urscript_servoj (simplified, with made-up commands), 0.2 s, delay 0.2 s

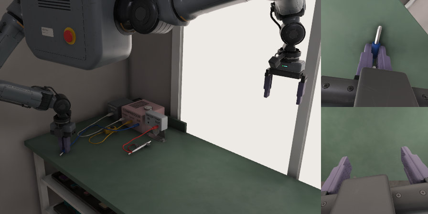R joints -8 111 -7 109 -68 14 112, 359 -536 366, 0 0 -100, 0 -100 0, 94. L joints -48 11 4 115 -26 -65 -130, 127 281 13, 0 0 -100, -36 93 0, 12. Torso joints 593. Base. Camera -787 -846 784, 76 53 -38, 57 -82 1
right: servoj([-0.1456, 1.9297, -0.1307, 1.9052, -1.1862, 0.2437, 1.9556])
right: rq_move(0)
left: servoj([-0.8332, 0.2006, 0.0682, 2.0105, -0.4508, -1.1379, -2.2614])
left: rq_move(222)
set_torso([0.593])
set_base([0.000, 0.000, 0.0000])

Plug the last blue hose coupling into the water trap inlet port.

left: servoj([-0.8472, 0.1731, 0.0994, 2.0608, -0.5018, -1.1729, -2.2421])
left: rq_move(254)
set_base([0.000, 0.000, -0.0003])
